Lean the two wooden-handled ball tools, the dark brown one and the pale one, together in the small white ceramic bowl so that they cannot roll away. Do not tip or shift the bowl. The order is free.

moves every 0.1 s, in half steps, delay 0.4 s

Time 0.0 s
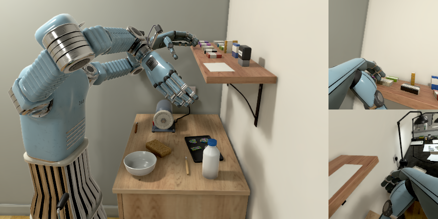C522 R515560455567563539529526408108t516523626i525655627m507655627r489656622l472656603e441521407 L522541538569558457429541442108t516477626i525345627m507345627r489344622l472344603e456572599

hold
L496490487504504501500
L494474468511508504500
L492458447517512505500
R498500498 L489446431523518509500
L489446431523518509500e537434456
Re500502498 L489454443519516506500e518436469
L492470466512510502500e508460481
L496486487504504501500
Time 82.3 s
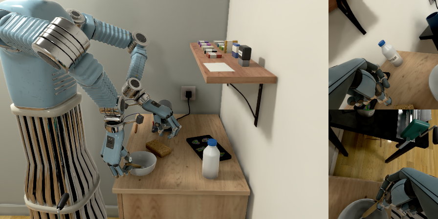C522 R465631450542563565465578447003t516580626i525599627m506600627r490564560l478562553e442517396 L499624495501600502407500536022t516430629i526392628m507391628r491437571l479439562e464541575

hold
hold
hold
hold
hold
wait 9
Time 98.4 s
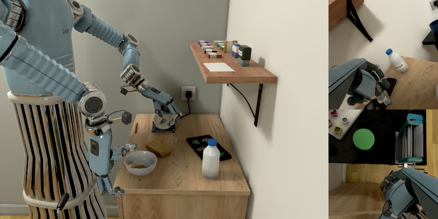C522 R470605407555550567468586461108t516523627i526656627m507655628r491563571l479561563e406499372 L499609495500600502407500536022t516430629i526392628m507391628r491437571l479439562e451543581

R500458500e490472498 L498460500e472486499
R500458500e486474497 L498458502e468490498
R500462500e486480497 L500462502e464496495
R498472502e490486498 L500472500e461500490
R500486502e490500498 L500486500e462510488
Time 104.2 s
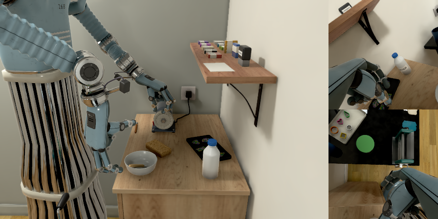C522 R470587407555550567468587461108t516523627i526656627m507655628r491563571l479561563e400488370 L491599502499600497406500534022t516430629i526392628m507391628r491437571l479439562e426541583

L436568555491492502500
L438566557493492503500
L441564562495490503500
L444562566495488503500
L451558574499488504500
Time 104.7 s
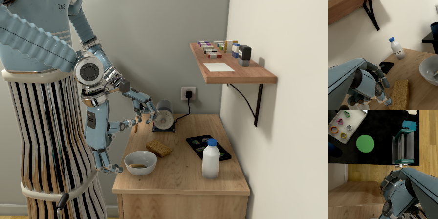C522 R470587407555550567468587461108t516523627i526656627m507655628r491563571l479561563e400488370 L473617516496599487404500527022t516430629i526392628m507391628r491437571l479439562e403542591

L461552582504486503500
R500500500 L476540589508484502500
L489528596514482501500e469496494
L507516597518480500500e489494504
L516508593520482500500e502494509
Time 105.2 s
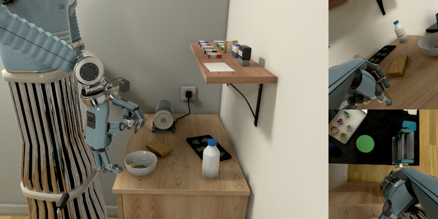C522 R470587407555550567468587461108t516523627i526656627m507655628r491563571l479561563e400488370 L459633532495598483402498519022t516430629i526392628m507391628r491437571l479439562e381543589

L517502579518486500500e506494509
L513500558515488499500e505496505
L506500532
hold
L500500500502500500500
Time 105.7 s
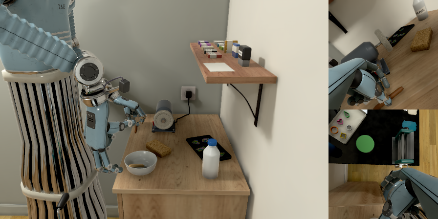C522 R470587407555550567468587461108t516523627i526656627m507655628r491563571l479561563e400488370 L458640560496600496400496501022t516430629i526392628m507391628r491437571l479439562e373542588

hold
hold
hold
hold
hold
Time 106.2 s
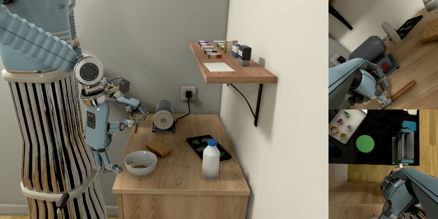C522 R470587407555550567468587461108t516523627i526656627m507655628r491563571l479561563e400488370 L459640566496600501400496496022t516430629i526392628m507391628r491437571l479439562e374541589

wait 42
L500510500
L502518500
L502520500500498500500
L502520500
L502522500
L502520500
L500512500
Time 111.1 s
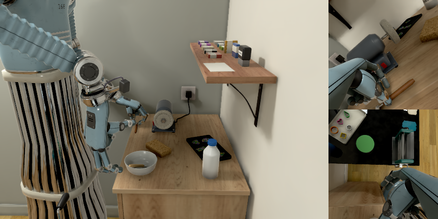C522 R470587407555550567468587461108t516523627i526656627m507655628r491563571l479561563e400488370 L459643566496600502400496496022t516430629i526392628m507391628r491437571l479439562e375543587

hold
hold
Lt500493498i500505500m500505500
hold
Lt500497498i500505500m500505500
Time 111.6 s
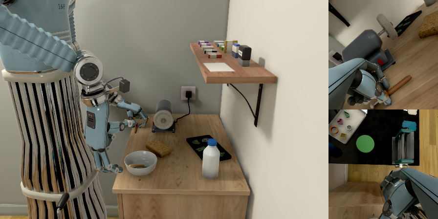C522 R470587407555550567468587461108t516523627i526656627m507655628r491563571l479561563e400488370 L460647566496600501400497496022t516430629i526392627m507391628r491437571l479439562e375546582

Lt500499499i500503500m500504500
Lt500499500i500503500
Lt500499500
hold
L500500498500508500500t500505501
L501500494500518500500t500503501i499502500m500502499r500500499l501500499
